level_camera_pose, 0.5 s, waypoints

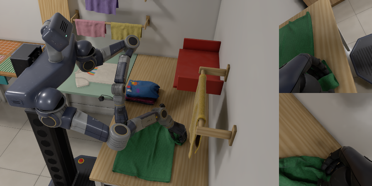R 213 1155 979, 0 100 0, 100 0 4, 21, tips 15 28 124, 21 65 125, 4 64 125, -12 65 122, -28 68 109. L -130 1155 1083, -5 95 29, -14 -30 94, 35, tips 15 -21 124, 21 -71 126, 4 -72 125, -12 -72 121, -28 -76 110. Base. Camera 1982, 0 64 77, 100 0 0
R553789495500600500600500504021t500500500i500500500m500500500r500500500l500500500 L468789521495595529486470594035t500500500i500500500m500500500r500500500l500500500 B500500500

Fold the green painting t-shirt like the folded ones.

R553789495500600500600500504007t500506500i500492500m500490500r500490500l500490500 L468789520497597524486475596018t500493500i500512500m500510500r500510500l500508500
